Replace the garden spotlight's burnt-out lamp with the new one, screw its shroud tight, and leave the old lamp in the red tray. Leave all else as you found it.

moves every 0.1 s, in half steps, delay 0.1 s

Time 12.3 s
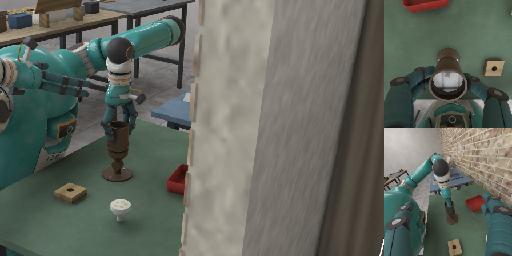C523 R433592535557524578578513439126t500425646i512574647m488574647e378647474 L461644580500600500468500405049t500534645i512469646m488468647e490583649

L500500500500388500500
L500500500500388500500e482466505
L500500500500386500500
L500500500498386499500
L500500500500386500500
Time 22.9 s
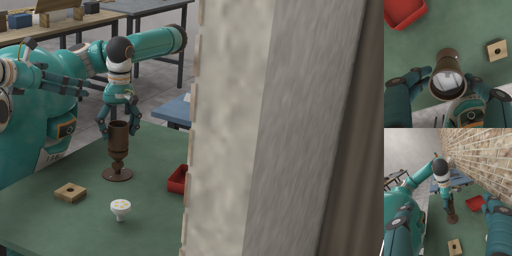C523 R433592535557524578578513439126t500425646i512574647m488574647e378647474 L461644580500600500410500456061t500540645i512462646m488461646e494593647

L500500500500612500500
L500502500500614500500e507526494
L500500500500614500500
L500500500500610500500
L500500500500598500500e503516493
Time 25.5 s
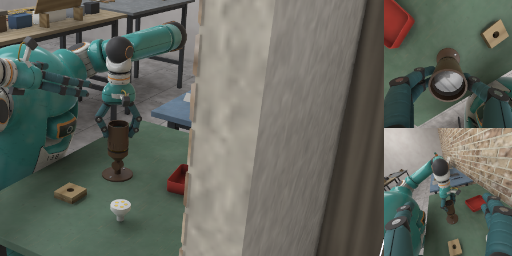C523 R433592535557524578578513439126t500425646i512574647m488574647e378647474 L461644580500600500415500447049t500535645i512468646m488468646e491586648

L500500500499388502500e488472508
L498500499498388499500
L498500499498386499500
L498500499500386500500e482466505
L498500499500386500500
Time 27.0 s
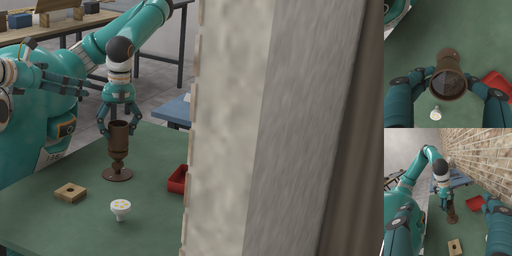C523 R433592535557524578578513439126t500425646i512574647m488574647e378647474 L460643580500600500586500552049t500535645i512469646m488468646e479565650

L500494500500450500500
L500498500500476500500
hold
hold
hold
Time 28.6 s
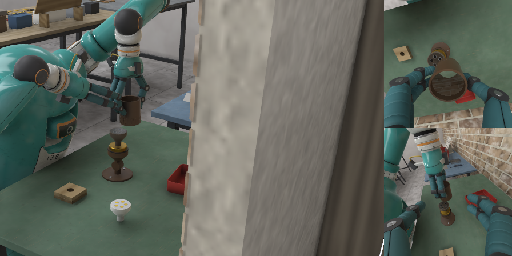C523 R455609556548547574581508442078t500449646i512545647m488545647e383622471 L472627588507600496569498572049t500535645i512469646m488468646e479564666

R519518521476494509500t500505500i500491499m500491499e534432506 L566516543495512487500
R514514517478494510500t500502500i500499500m500499500e558462508 L564516539494510489500e504512530
R514518522475494513500t500505500e584478513 L568522543494510489500e508526560
R516520527470492513500e603482519 L574528550493512486500
R515524531468492514500e610484529 L574546550493514486500
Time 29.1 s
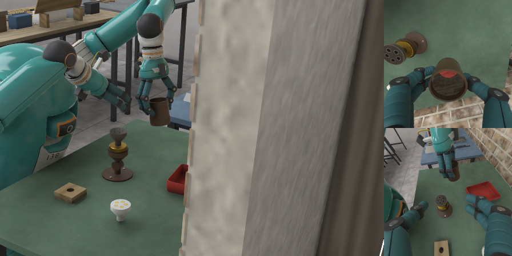C523 R459615562537568563585503447071t500454646i512542647m488542647e401611474 L491632600517598490576493565049t500535645i512469646m488468646e482571682

R512522532466492513500e606476538 L566554543493514486500
R506528531465490515500e599474544 L545562531494510489500
R501526531467490516500 L525552518496508489500
R499528532467490516500 L509534509
R499530532465490515500 L502512501499502497500
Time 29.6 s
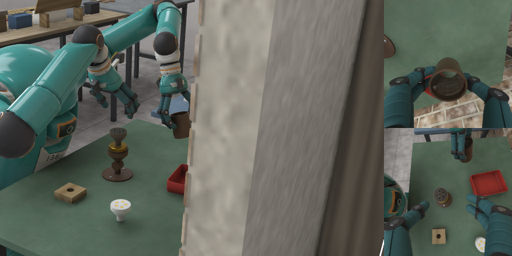C523 R461622570521588541589500454070t500455646i512543647m488543647e427605486 L504646608526595483581488557049t500535645i512469646m488468646e484579692

R500530530466490513500
R500530530468490514500
R500532529468490514500
R501532527468492514500e548470565
R499528522473494512500e529462552
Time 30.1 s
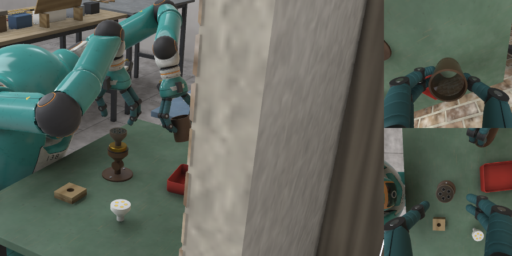C523 R461631578506599513593499463070t500455646i512543647m488543647e444599504 L505647608527595483581488557049t500535645i512469646m488468646e484580692

R498522514481494509500e514464537
R499514506489496506500e508480521 L500498500
Re503494508
hold
hold
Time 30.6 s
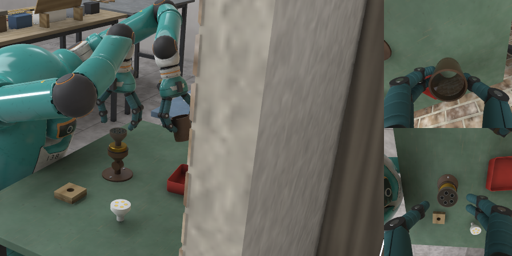C523 R460635580500600500594500466070t500455646i512543647m488543647e446594509 L505647608527595483581488557049t500535645i512469646m488468646e484580692

hold
hold
R499518502t500504500i500495500m500495500
R499534502
R499538502t500504500i500495500m500495500
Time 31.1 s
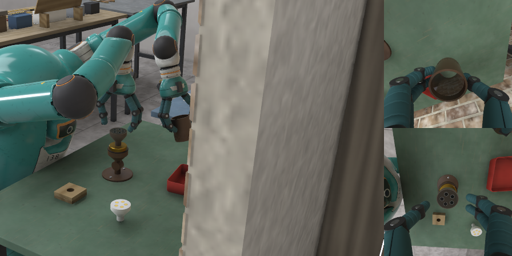C523 R460639580500600500594500466065t500458646i512540647m488540647e446596509 L505647608527595482581488557049t500535645i512469646m488468646e484580692

R500532500t500505500i500495500m500495500
R498520499i500495500m500495500
Rt500505500i500495500m500495500
R500500500t500505500i500495500m500495500
Rt500506500i500495500m500495500
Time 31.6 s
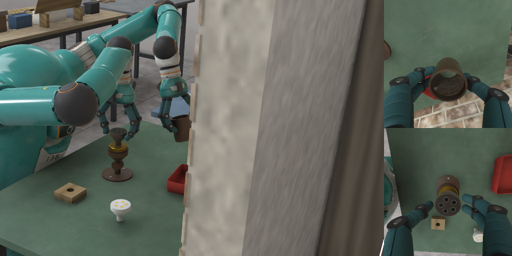C523 R460643580500600500594500466052t500464646i512533647m488533647e447598508 L505647608527595482581488557049t500535645i512469646m488468646e484580692

Rt500506500i500495500m500495500
Rt500506500i500494500m500494500
Rt500501500i500494500m500494500
Rt500505498i500496499m500496499
Rt500516495i500490497m500490497
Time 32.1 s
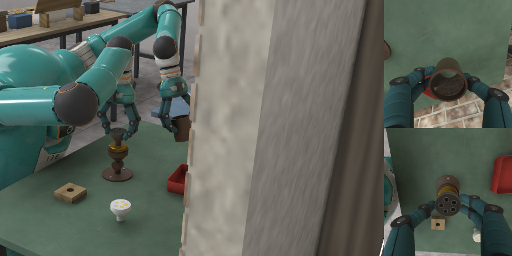C523 R460643580500600500594500466043t500468646i512528647m488528647e447598508 L505647608527595482581488557049t500535645i512469646m488468646e484580692

Rt500526491i500483495m500483495
Rt500528490i500480494m500480494
R500494500i500479493
R500488500
R500482500
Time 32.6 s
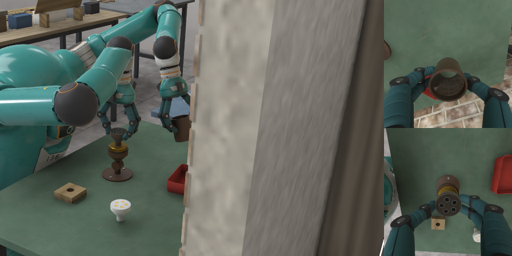C523 R460643580499600500594500466040t500471645i512528647m488528647e447598508 L505647608527595482581488557049t500535645i512469646m488468646e484580692

R500478500
R500472500
R502470501
R512472499503506497500
R522480494505514493500e488488488
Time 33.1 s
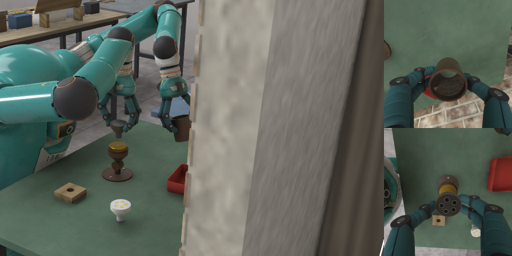C523 R461636580501600501594500465040t500471645i512528647m488528647e446595508 L505647608527595482581488557049t500535645i512469646m488468646e484580692

R540492489507522488500e487494485
R552506486510528487500e486504478
R559518485512530488500e489514480
R561522485511530485500e490518478
R559524485512532483500e494522484
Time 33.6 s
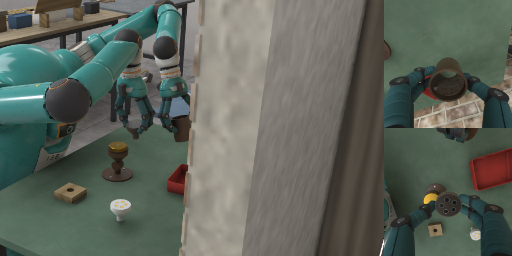C523 R475638577513599508582494443040t500471645i512528647m488528647e443597504 L505647608527595483581488557049t500535645i512469646m488468646e484580692

R559524485512532483500e493522482
R558526486511530485500
R558524486511530485500
R558526486511532485500
R558524486512532483500
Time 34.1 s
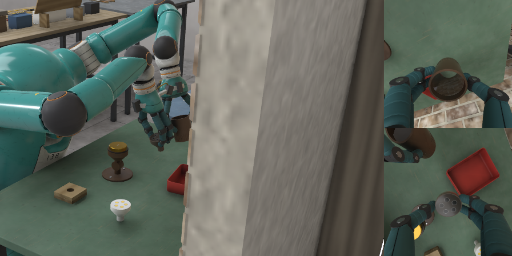C523 R492644574529595512560492421040t500471645i512528647m488528647e442602500 L505647608527595482581488557049t500535645i512469646m488468646e484579692

R558524486512530483500
R559526485514530484500
R558526486513530486500
R558526488511530485500
R558526488511530485500
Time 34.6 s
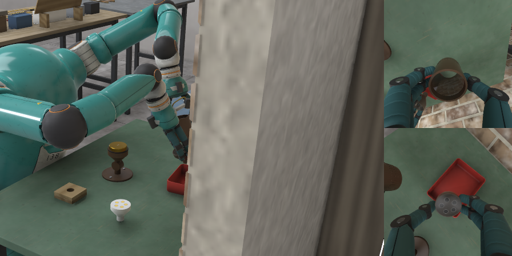C523 R508651570545588512535495406040t500471645i512528647m488528647e443609499 L505647608527595482581488557049t500535645i512469646m488468646e484579692

R553526489511530485500
R543522491508524486500
R531518494507518490500
R517510497
hold
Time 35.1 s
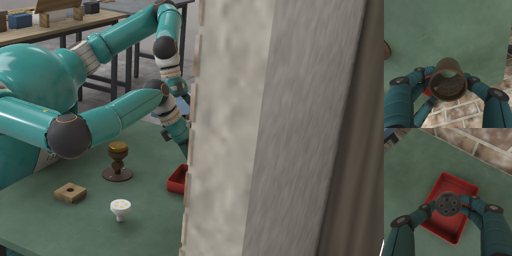C523 R519656568555583509516500401040t500471645i512528647m488528647e445614501 L505647608527595482581488557049t500535645i512469646m488468646e484579692

hold
hold
R500512500e499498497
R500528500t500526491m500479493
R498538499
R500536500
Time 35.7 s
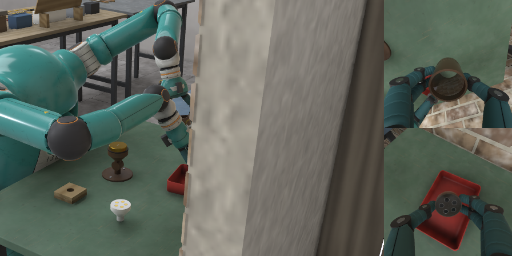C523 R519661568555583509516500401040t500471645i512528646m488527646e445616500 L505647608527595482581488557049t500535645i512469646m488468646e484580692

R500534500
R500524500
R498514499
hold
R500502500
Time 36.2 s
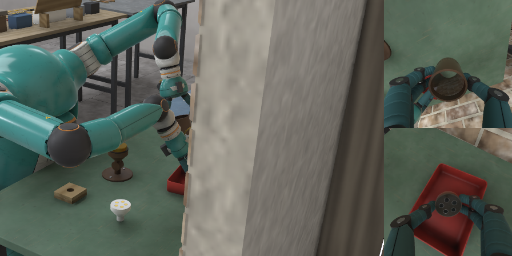C523 R518666568555583509516500401040t500471645i512528646m488527646e445619500 L505647608527595482581488557049t500535645i512469646m488468646e484580692

hold
R500502500500502500500t500520494i500484496m500484496
Rt500507499i500494499m500495499
R500502500502504501500t500499500i500501500m500501500
Rt500498500i500502500m500502500
Rt500497500i500503500m500503500
